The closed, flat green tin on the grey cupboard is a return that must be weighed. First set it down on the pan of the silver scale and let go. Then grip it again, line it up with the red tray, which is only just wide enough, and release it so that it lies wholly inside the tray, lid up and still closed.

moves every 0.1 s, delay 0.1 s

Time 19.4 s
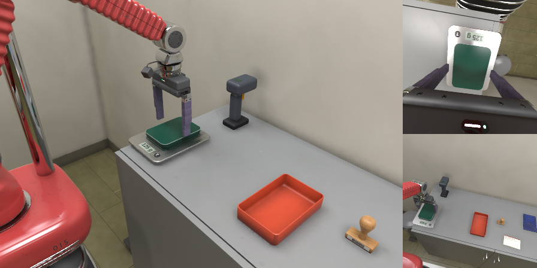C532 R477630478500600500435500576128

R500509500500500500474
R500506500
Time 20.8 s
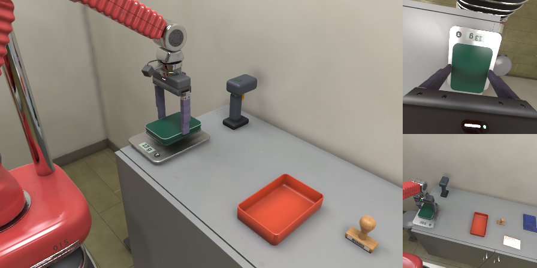C532 R479624477500600500435500576112

R530482466
R536492460
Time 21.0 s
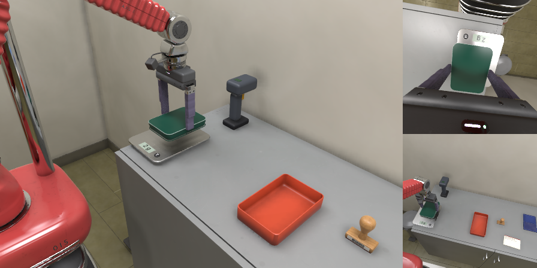C532 R485620470500600500435500576112

R538497458
R538499458
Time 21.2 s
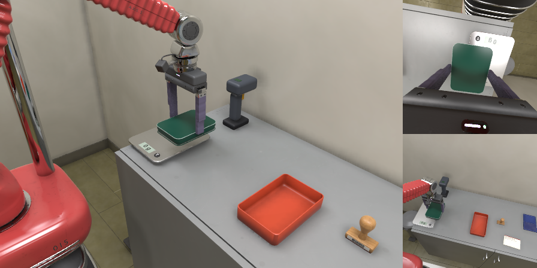C532 R492619461500600500435499576112

R538498458
R538499458
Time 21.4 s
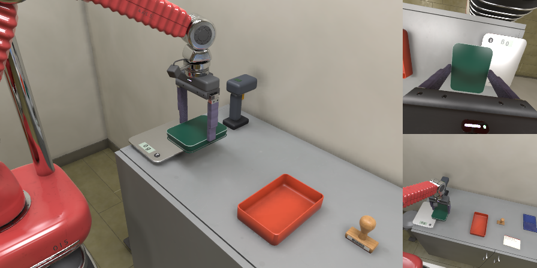C532 R500619452500600500435500576112

R538499458
R537499458
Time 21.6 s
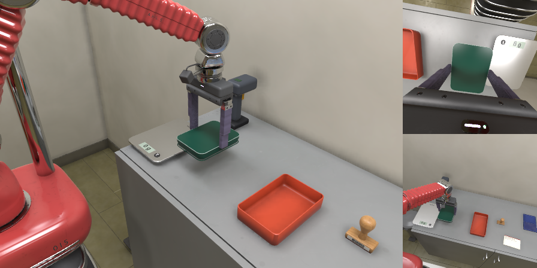C532 R509619444500600500435500576112

R537498458
R538499458
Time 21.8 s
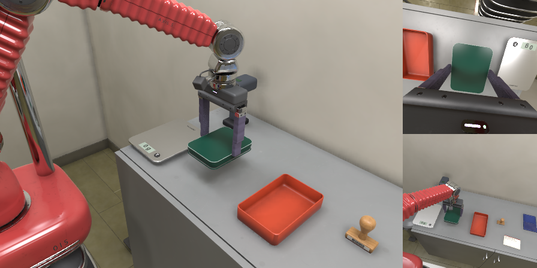C532 R516619435500600500435500576112

R538499458
R538499458
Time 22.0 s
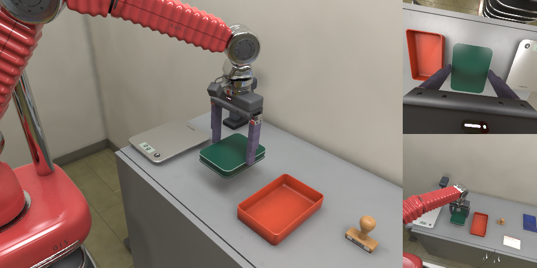C532 R524619426500600500435500576112

R537499458
R537499458
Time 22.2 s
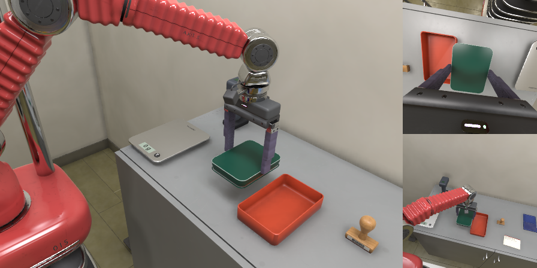C532 R532619417500600500435500576112

R537500459
R532504464
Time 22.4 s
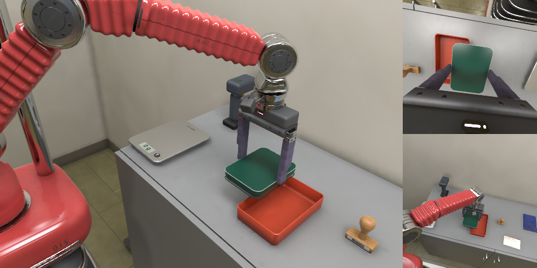C532 R540619408500600500434500576112

R526508471
R516510482
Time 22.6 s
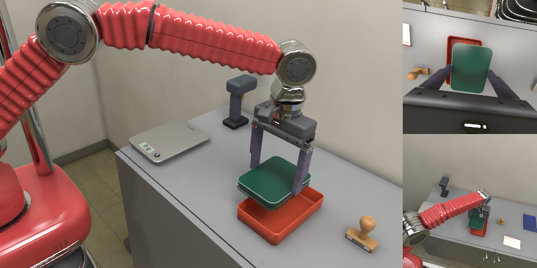C532 R546621402500600500434500576112

R508510491
R503506498
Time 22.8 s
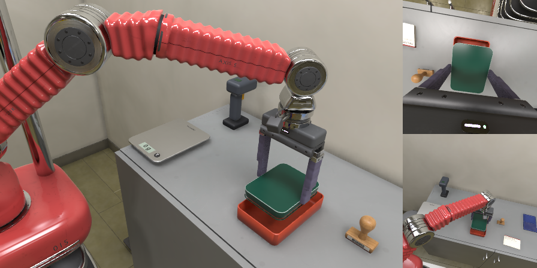C532 R548623399500600500434500576112

R501502499
R500500500
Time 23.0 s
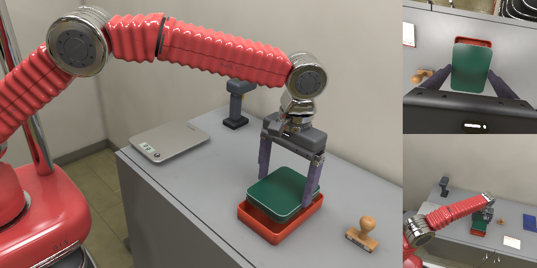C532 R548624399500600500434500576112

hold
hold
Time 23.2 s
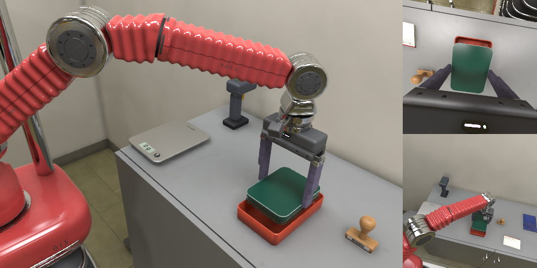C532 R548624399500600500435500576112

hold
hold
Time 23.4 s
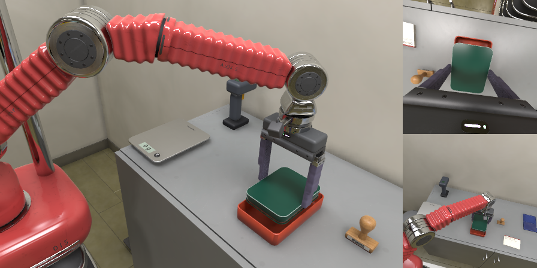C532 R548624399500600500435500576112

hold
hold
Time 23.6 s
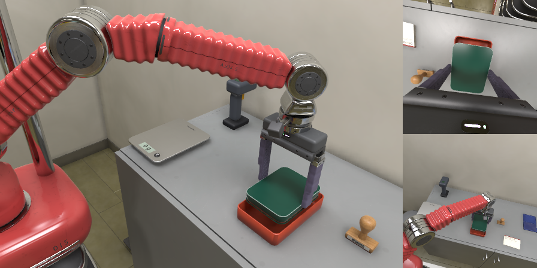C532 R548624399500600500435500576112

hold
hold
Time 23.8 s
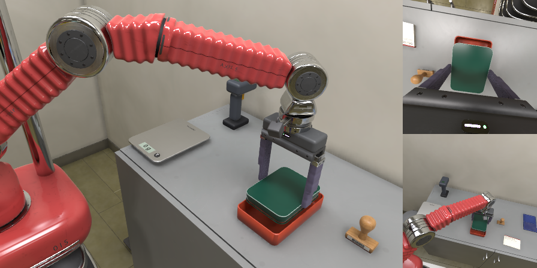C532 R548624399500600500435500576112

hold
hold
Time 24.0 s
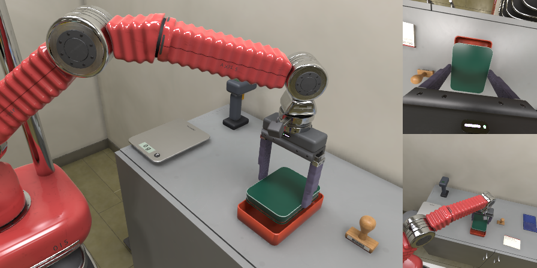C532 R548624399500600500435500576112

hold
hold
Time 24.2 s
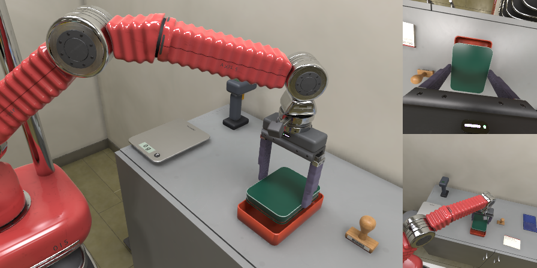C532 R548624399500600500435500576112

hold
hold
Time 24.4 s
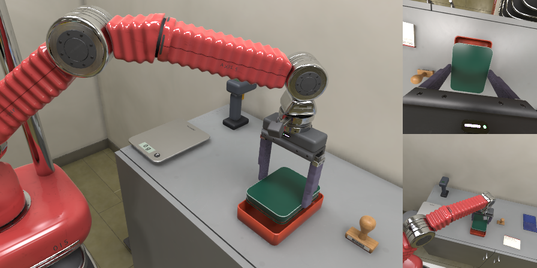C532 R548624399500600500435500576112

hold
R499499500
